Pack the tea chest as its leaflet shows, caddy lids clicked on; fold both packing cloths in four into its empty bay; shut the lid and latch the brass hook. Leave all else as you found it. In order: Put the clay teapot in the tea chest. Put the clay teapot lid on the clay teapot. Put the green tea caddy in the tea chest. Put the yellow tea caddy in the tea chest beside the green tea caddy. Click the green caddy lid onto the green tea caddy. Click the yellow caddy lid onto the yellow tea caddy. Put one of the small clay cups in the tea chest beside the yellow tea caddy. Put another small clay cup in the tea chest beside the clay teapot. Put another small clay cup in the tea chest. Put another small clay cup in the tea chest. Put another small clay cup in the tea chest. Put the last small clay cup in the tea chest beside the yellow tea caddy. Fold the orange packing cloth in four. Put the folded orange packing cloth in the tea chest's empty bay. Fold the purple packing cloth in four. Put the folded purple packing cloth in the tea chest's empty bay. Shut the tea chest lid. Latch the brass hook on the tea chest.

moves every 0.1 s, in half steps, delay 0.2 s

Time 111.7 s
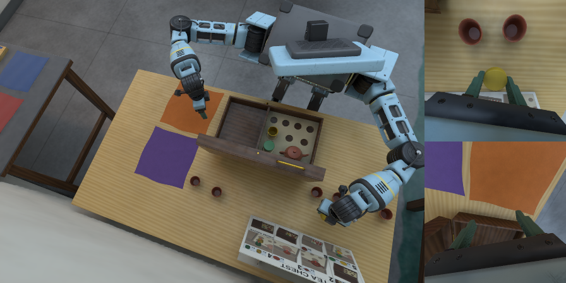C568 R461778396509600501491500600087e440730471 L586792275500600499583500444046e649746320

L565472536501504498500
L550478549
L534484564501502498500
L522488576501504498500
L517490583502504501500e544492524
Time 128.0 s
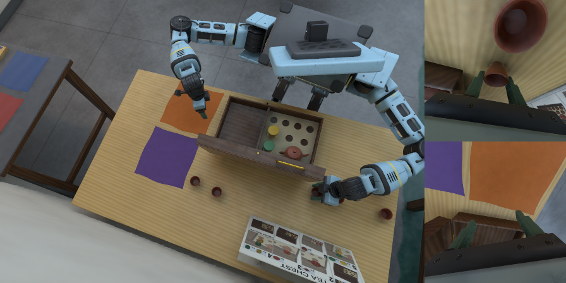C568 R461778396509600501491499600087e440731471 L577804300459591510475500403046e669758328

L505472498
L509460500
L515454500
L523452502e517474506
L540454505
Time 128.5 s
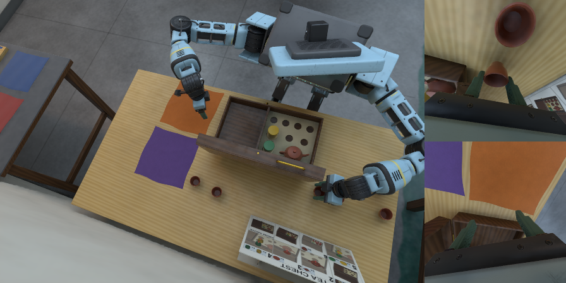C568 R461778396509600501491499600087e440731471 L579797300459591510475500403046e670756328

L554454507
L559456510
L555460510
L541472508
L526484505
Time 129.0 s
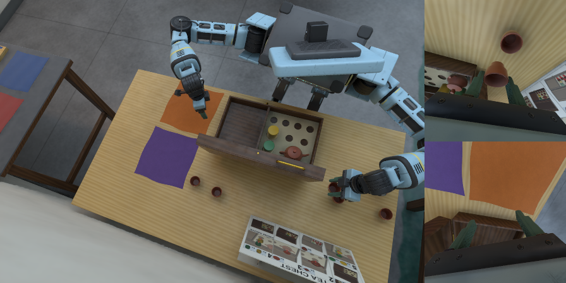C568 R461778396509600501491499600087e440731471 L591785301459591510475500403046e678750332

L512492503
hold
hold
hold
B496500500
B483499500
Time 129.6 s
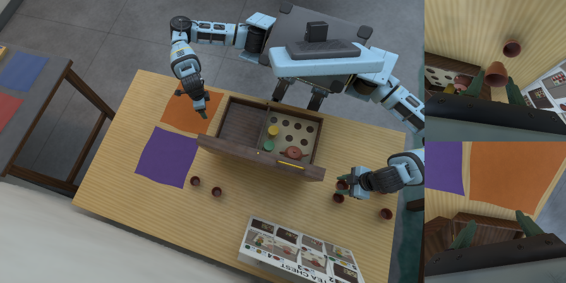C568 R461778396509600501491499600087e440731471 L596781302459591510475500403046e683748335

B468497500
B456496499
B453496499
B460496500
B473497500
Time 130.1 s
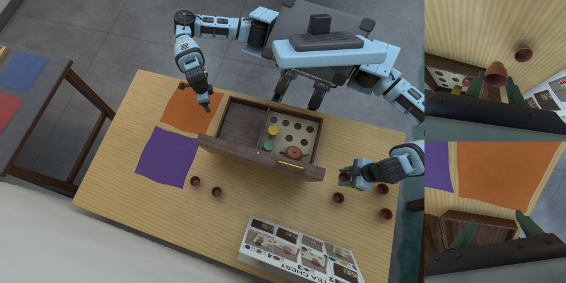C568 R466778407509600502491499600087e446731482 L601782313459591511475500403046e688749346

hold
hold
hold
hold
hold
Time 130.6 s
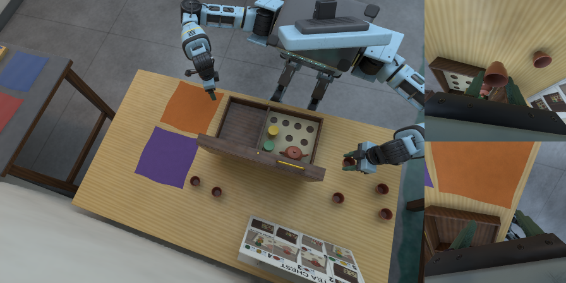C568 R471778419509600501491500600087e451731493 L606781325459591510475500403046e693749358

hold
hold
L499500502
L493500510
L486500522
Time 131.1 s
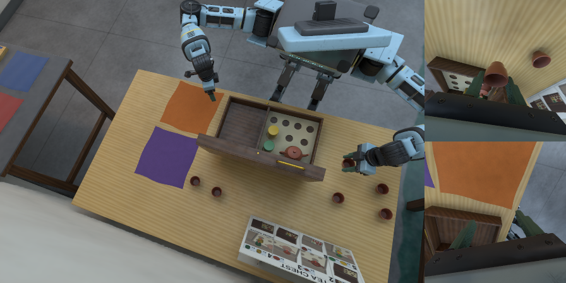C568 R471778419509600501491499600087e451731493 L606782324459591511475500403046e693749357

L475502541
L464502559
L458502569
L454504571
L453504569500500500500
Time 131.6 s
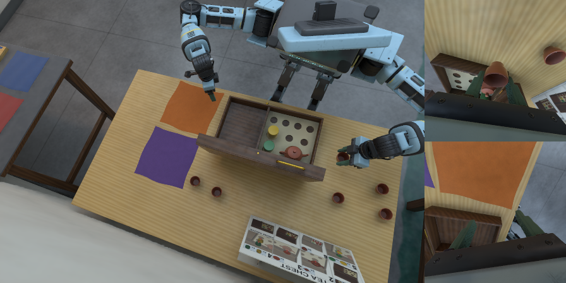C568 R471778419509600501491499600087e451731493 L602782331459591511475500403046e692749357

L450504565
L441506557e458498472
L433508546
L425508538
L422508535
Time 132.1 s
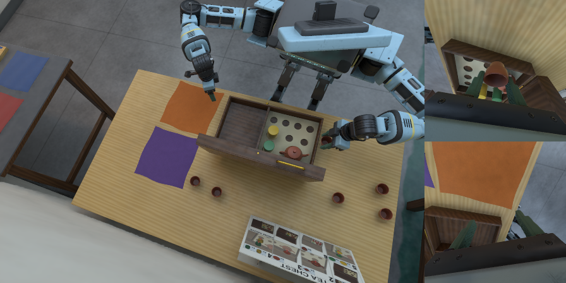C568 R471778419509600501491499600087e451731493 L588783350459591510475500403046e684750351

L423508533
L426510532
L432516528
L442522522e440506488
L461528513e463508494
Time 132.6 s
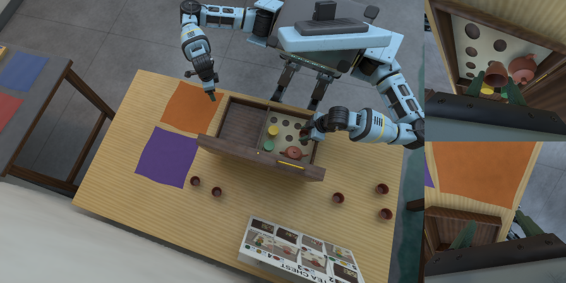C568 R471778419509600501491499600087e451731493 L566786362460591511475500403046e662752343

L478532505e481514498
L488534501
L496530500
L498520499
L500514500
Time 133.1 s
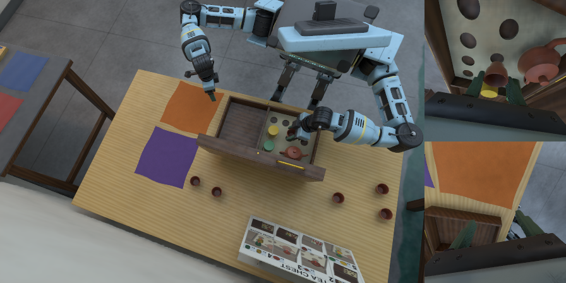C568 R471778419509600501491499600087e451731493 L556794365460591511475500403046e652755341

hold
hold
L500500500
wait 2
L499506502
L499510502
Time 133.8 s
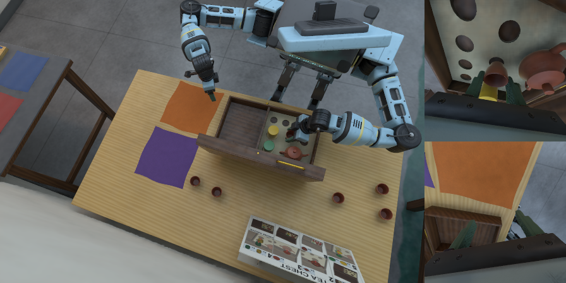C568 R471778419509600501491499600087e451731493 L556797365460591510475500403046e652757341

L498514504
L498512504
L499508502
hold
hold
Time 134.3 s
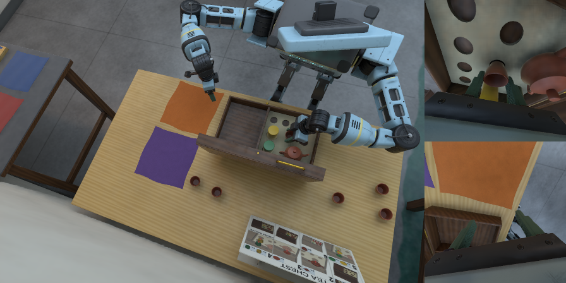C568 R471778419509600501491499600087e451731493 L556800366460591510475500403046e652758341

hold
L498500499
L498504499
L500508500
L500508500
L500506500
L500508500
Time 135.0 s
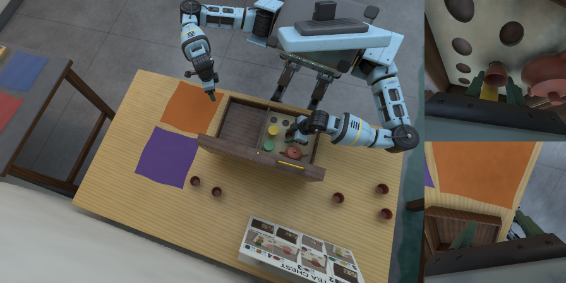C568 R471778419509600501491499600087e451731493 L555801365460591510475500403046e652759341

L500508500
L500508500
L500500500
hold
hold
hold
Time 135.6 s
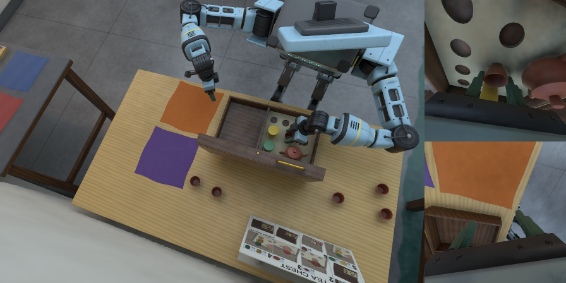C568 R471778419509600501491499600087e451731493 L555802365460591510475500403046e652760342

hold
hold
L500500500500500500508
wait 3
L500496500
L503490499
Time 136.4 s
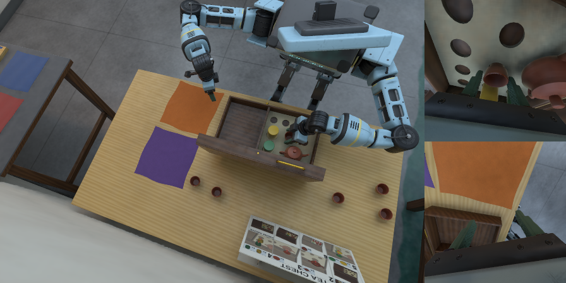C568 R471778419509600501491499600087e451731493 L555802365460591510475500403054e652760342

L504476500
L506462501
L512454497
L520454494
L533458485499498497503
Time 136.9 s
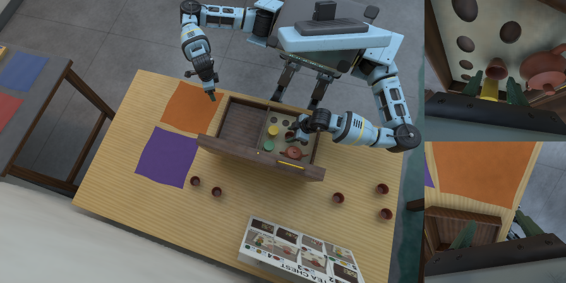C568 R471778419509600501491499600087e451731493 L556796365460591510475500403054e652757341

L549464474500496496500
L562468465501496494500
L569474459499498493500e563478516
L571480455499498493503e566482519
L569488450498496495500e564488523
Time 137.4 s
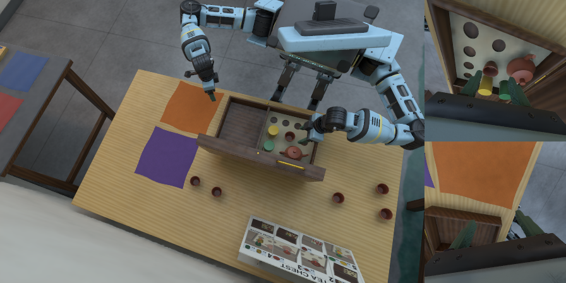C568 R471778419509600501491499600087e451731493 L567786360462592509477500403057e662752343

L567494445498496495500
L564498441498498495500
L564502441500498496500
L564502441500498496500
L564500441500498496503
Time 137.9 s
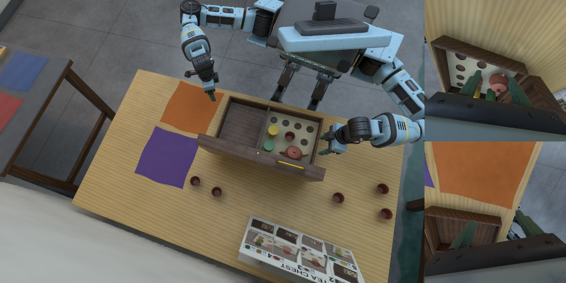C568 R471778419509600501491499600087e451731493 L587783344466594507480500402060e679749349

L562500441500498496500
L554504439498498495500
L543504436498498495500e510494507
L525506430e490494493
L506510424499498497500
